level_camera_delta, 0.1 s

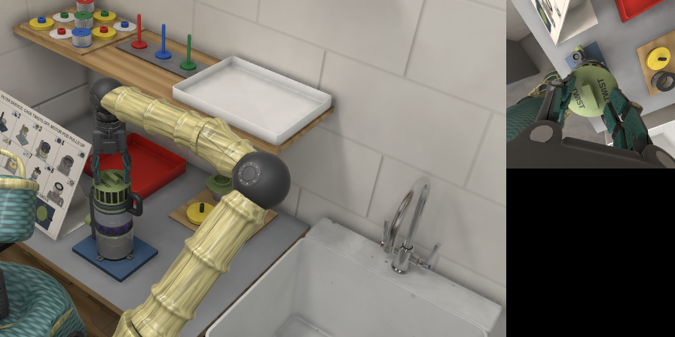R -271 982 1295, 1 100 0, 98 -1 19, 60. Base. Camera 1261, 6 58 81, 100 -10 0

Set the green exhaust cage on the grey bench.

R499499500500551500500 B500500500
